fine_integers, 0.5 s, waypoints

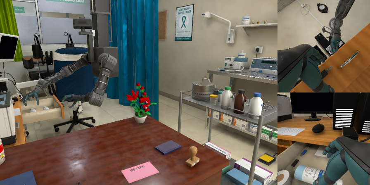R 619 -119 96, 8 59 -81, 99 2 11, 74, tips 15 2 125, 21 91 126, 4 91 125, -12 92 122. L 345 -35 71, 80 -6 -60, -58 21 -79, 74, tips 15 -2 125, 21 -91 126, 4 -91 125, -12 -92 122. Base. Camera 656 1712 618, -50 -82 -26, -85 52 0
61890,-11941,9649,-18466,-19435,-7126,7387,1454,226,12500,2103,9100,12580,403,9127,12535,-1247,9205,12166,34528,-3457,7117,-14391,18483,-7870,7397,1461,-216,12497,2103,-9107,12579,408,-9119,12532,-1248,-9208,12157,0,0,0

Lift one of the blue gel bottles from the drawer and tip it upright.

61876,-11963,9662,-18573,-19474,-6958,7417,1459,208,12497,2099,9119,12578,395,9152,12539,-1251,9263,12181,35500,-3858,4272,-14405,18491,-7852,7421,1469,-199,12495,2099,-9121,12578,401,-9140,12537,-1253,-9187,12171,1,0,0
